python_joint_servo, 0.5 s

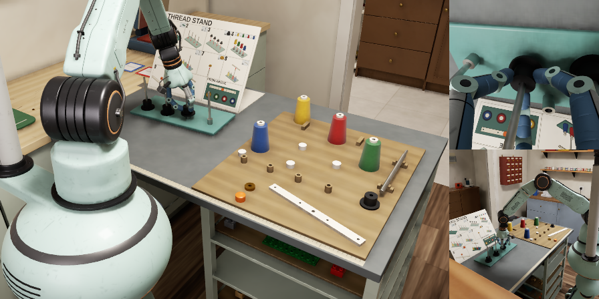R joints -27 48 87 -24 37 -21, 548 227 62, 18 -14 -97, 40 91 -5, 24, tips 0 -22 146, 18 10 146, -17 9 146. Torso joints 317. Base. Camera -457 -629 707, 69 49 -53, 57 -82 -2
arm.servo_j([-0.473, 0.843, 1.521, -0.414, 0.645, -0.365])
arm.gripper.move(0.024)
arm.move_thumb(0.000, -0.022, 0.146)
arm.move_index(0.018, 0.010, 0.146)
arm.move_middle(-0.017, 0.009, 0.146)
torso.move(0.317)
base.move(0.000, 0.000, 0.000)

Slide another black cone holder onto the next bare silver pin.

arm.servo_j([-0.472, 0.845, 1.528, -0.419, 0.637, -0.360])
arm.gripper.move(0.009)
arm.move_thumb(0.000, -0.008, 0.140)
arm.move_index(0.005, -0.001, 0.138)
arm.move_middle(-0.005, -0.001, 0.140)
